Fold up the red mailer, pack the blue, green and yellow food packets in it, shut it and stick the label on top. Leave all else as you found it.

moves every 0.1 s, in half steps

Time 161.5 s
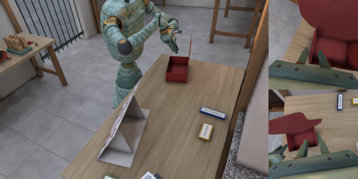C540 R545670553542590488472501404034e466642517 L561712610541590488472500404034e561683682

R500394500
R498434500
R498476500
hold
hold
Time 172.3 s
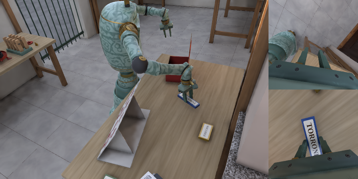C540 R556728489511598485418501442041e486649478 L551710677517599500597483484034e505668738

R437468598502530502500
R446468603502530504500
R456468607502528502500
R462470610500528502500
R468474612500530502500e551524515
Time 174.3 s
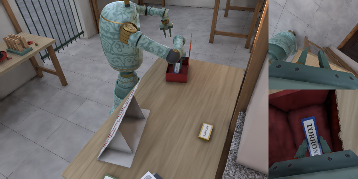C540 R556735583494598480403499526041e537669526 L551710677517599500597483484034e505668738

R500544496
R500522498
R498508498
hold
hold
R500500500
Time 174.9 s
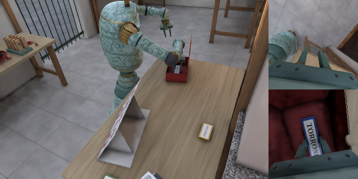C540 R556740582495598480403500526041e535674526 L551710677517599500597483484034e505668738

hold
R500500500500500500507
hold
hold
hold
R498498500500500500508
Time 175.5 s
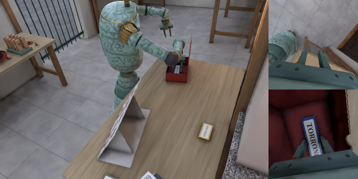C540 R556740582495598480403500526048e535674526 L551710677517599500597483484034e505668738

hold
R500496500
R500486498
R500468498
R500442500
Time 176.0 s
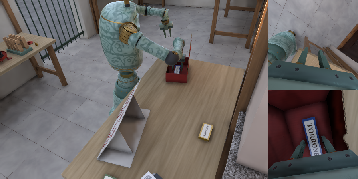C540 R556736582495598480403500526056e536672525 L551710677517599500597483484034e505668738

R500422500
R500412500
R498420500
R498452500
hold
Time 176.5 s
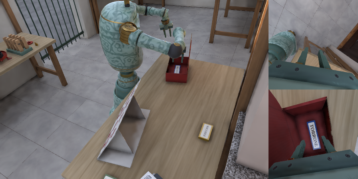C540 R556718582495598481403500526056e540658523 L551710677517599500597483484034e505668738

hold
hold
hold
hold
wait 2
R452486499
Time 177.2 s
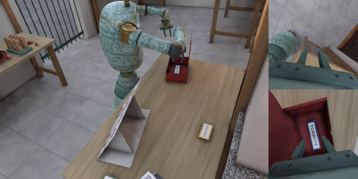C540 R556718582495598480403500526056e540658523 L551710677517599500597483484034e505668738

R404472497e497480482
R382464497e499474484
R392466498e504472496
R432478498e504480502
R474492497498502502500
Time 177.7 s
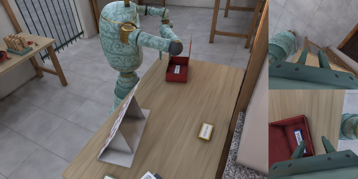C540 R532711582495598480403501526056e540652520 L551710677517599500597483484034e505668738

hold
hold
hold
B497496504
B492490510
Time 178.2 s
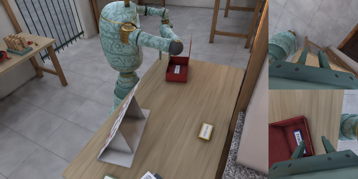C540 R532711582495598480403500526056e540652520 L550710677517599500597483484034e504668738

B485483517
B480477524
B475470530
B472465535
R498500498 B469462538
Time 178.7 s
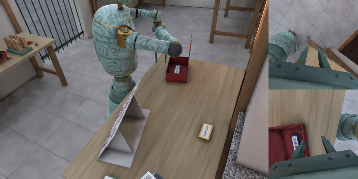C540 R523711574497598479401500516056e538652515 L531710671517599502598483495034e481668728

B467459541
B466458542
B467458542
B467459541
B470462538
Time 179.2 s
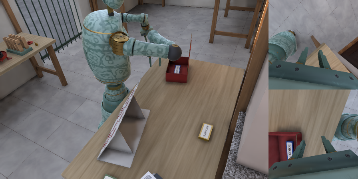C540 R511711563500598479400500500056e536652507 L505710660517599505598483510034e447668708

B473467533
B477472528
B482478522
B488486515
B493493508
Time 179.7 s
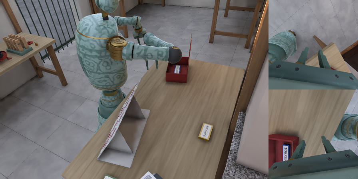C540 R506711555502598479400500492056e535652501 L491710651516598506597483518034e427668693

hold
hold
hold
hold
hold
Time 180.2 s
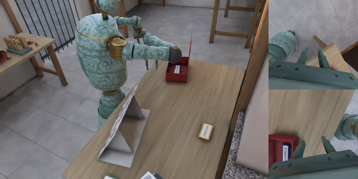C540 R506711556502598479400500492056e535652501 L491710652516599506597483518034e427668693

hold
R504500492500500500503
R524504457502506500500
R546508417504512498500
R556510395506514498500
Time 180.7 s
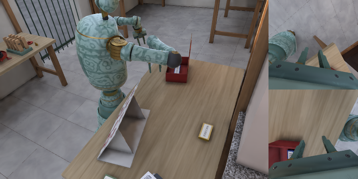C540 R512712544501598481400501497059e532652489 L491710652516599506597483518034e426668693

R556510393506514498505
R558510393506514498500
R558510395504516496503
R556508397504516496500
R558510395504514498503
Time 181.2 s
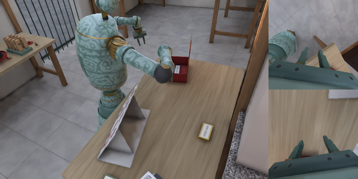C540 R528715516501599486401503511070e514651455 L491710652516599506597483518034e426668693

R558510395504514498500
R558510395504514498500
R556508397506514498500
R558508395506514498505
R558508395504514498500
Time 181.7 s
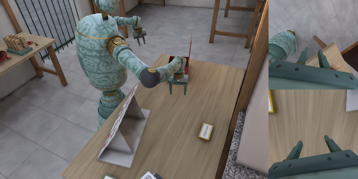C540 R543717487500600491403503524075e497644441 L491710652516599506597483518034e426668693

R558510395504514498503
R556510397504514498500
R558510395504514498503
R558510397504514498500
R558510399504514500500
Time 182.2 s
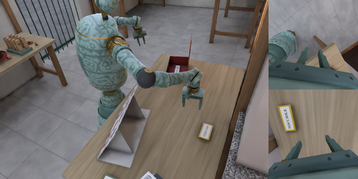C540 R559720459500600495407502537081e493642438 L491710652516599506597483518034e426668693

R556510399504514500500
R558510397506514500505
R556510399504514498500
R555510405504514498500
R537506440502510500500
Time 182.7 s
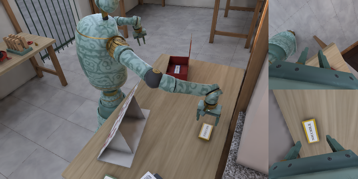C540 R573723432500600501413499549086e503648445 L491710652516599506597483518034e426668693

hold
hold
hold
hold
hold
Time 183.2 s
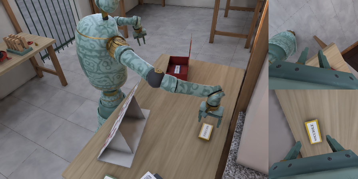C540 R574723431500600500413500549086e505650447 L491710652516599506597483518034e426668693

R500500502
R500500502
R502500502
hold
hold
R498498500
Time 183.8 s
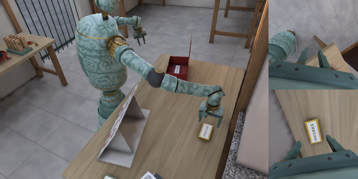C540 R574723432500600500413500549086e506650447 L491710652516599506597483518034e427668693

R496514498500500500497
R494550496
R494572496500500500497
R494572496
R496556498
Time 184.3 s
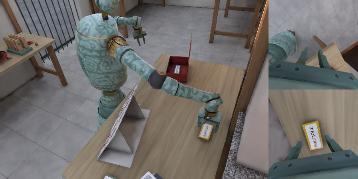C540 R573736431499600500413499549080e508656450 L491710652516599506597483518034e426668693

R498538498
R500520500500498498500
Re504496502
hold
hold
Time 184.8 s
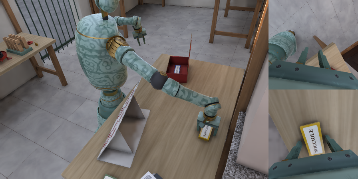C540 R573741431500600500413500549080e509658452 L491710652516599506597483518034e426668693

R498500500500500500497
hold
R500500500500500500497
hold
R500498500500500500497
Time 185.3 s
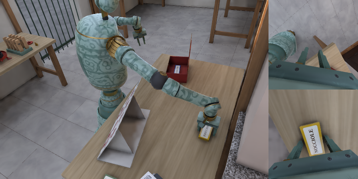C540 R573742431500600500413500549074e509658452 L491710652516599506597483518034e426668693

hold
R498498500500500500497
hold
R498500500500500500497
hold
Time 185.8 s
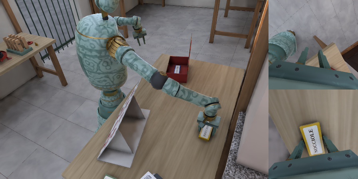C540 R573741431500600500413500549065e509658452 L491710652516599506597483518034e426668693

R500500500500500500497
hold
R500498500500500500497
hold
R500498500500500500497
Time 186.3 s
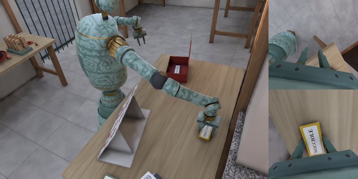C540 R573741431500600500413500549059e509658452 L491710652516599506597483518034e426668693

hold
R500500500500500500497
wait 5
R498500498
hold
hold
hold
R486490535
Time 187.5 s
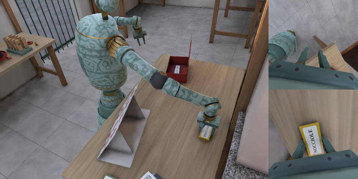C540 R573741431500600500413500549055e509658452 L491710652516599506597483518034e426668693

R470482570500498500500
R459474590500496500500
R451472601500494500500
R450470609502494500500
R448470611502494500500
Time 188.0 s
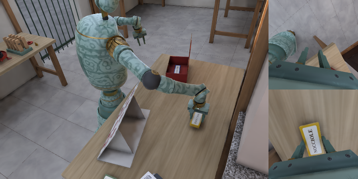C540 R562736454500600499411501545055e498648442 L491710652516599506597483518034e426668693

R450468611502494502500
R450470609
R452470611502496502500
R454472609502494500500
R456472613500494500500
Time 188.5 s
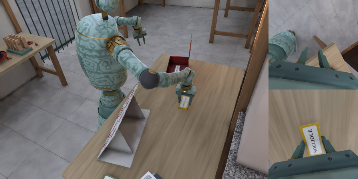C540 R550728483500600500409500541055e497646441 L491710652516599506597483518034e426668693

R458472614500494502500
R462472614502494502500
R464474614502494500500e550516539
R468476614500496500500
R472476616500496502500
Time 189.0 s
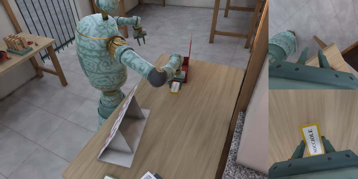C540 R540721513501600500407501537055e509651450 L491710652516599506597483518034e427668693

R476478617500494502500
R483478619502494500500
R490480617502494500500
R497482618
R507486620500496500500
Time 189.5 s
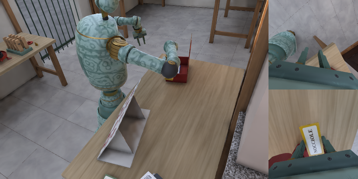C540 R537716544500600500405500532055e526655473 L491710652516599506597483518034e427668693

R521490619500494500500
R536494614502494500500
R550500607502494500500
R563506595
R577510582502496498500
